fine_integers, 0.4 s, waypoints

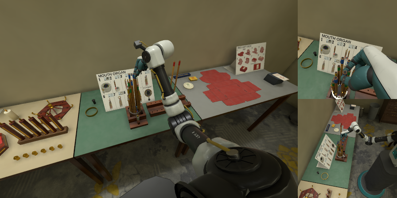R 584 -286 397, 16 47 -87, 95 -31 1, 0, tips 15 35 124, 16 56 126, 7 45 63, -10 42 56, -22 41 51. Base. Head -32 44. Camera 62 -48 762, 61 -38 -70, -53 -85 0
58444,-28616,39659,-22483,-16304,-6053,34,1510,3537,12440,1593,5646,12568,658,4495,6261,-984,4215,5622,-2193,4143,5103,0,0,0,-5577,7695

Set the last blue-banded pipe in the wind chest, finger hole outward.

58437,-28711,39181,-22485,-16300,-6051,0,1586,4445,12109,1706,4699,12250,655,4498,6254,-993,4232,5602,-2159,4146,5098,10,-6,0,-5576,7688
